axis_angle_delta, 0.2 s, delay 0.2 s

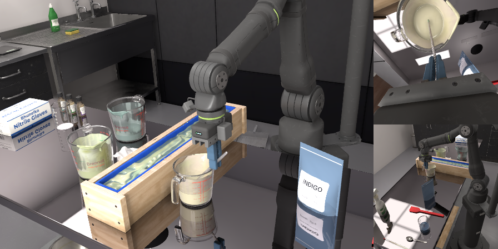R 405 320 131, -2 3 -100, -74 -67 -1, 6. Camera 602 1174 656, -14 -89 -43, -98 19 -7

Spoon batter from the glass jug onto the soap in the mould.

position: 0.2 -0.2 1.9; rotation: 0.73 0.69 0.00 10.0; gripper: 0.0
